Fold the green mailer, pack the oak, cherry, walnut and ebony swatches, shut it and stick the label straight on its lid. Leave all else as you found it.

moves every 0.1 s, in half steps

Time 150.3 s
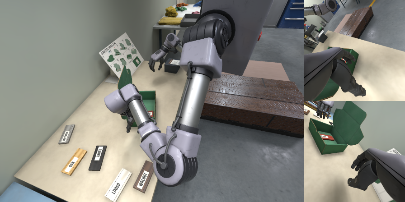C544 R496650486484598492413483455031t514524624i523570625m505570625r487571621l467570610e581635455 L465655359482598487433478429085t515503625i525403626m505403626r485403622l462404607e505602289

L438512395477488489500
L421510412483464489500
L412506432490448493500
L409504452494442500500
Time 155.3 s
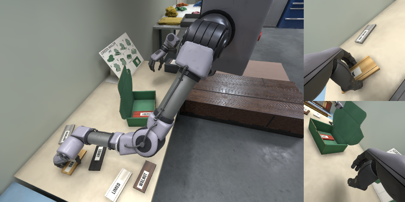C544 R496650486484598492413483455031t514524624i523570625m505570625r487571621l467570610e581635455 L386679332500600500594500466050t515486624i523421625m505421626r486422622l466425609e487614315

Lt502466491i498521496m500514496l501504500
Lt502469493i499518497m500513497r500505499
Lt502473494i499516497m500511497
Lt501477496i499513498m500510498r500503500
Lt501480496i499512498m500509498
Lt501481497i499510499m500508498
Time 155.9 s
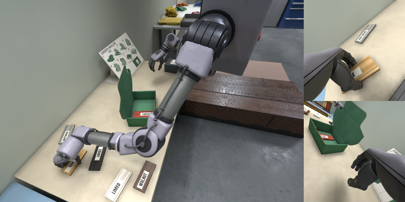C544 R496650486484598492413483455031t514524624i523570625m505570625r487571621l467570610e581635455 L386680332500600500594500466051t515487624i523421625m505421626r486422622l467429609e487614315

hold
Lt502477496i499512498m500509498
Lt502473495i499514498m500510498r500504499
Lt502472495i499515498
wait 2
Li499514498
L500494500
L500484500t502474495i499513498r500503500
L499466499
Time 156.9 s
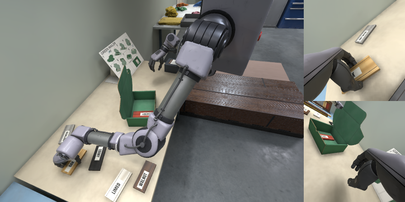C544 R496650486484598492413483455031t514524624i523570625m505570625r487571621l467570610e581635455 L386678332500600500594500466051t515487624i523422626m505422626r487423621l467429609e487613314

L499456499
L500468500
hold
Lt502475496m500509498
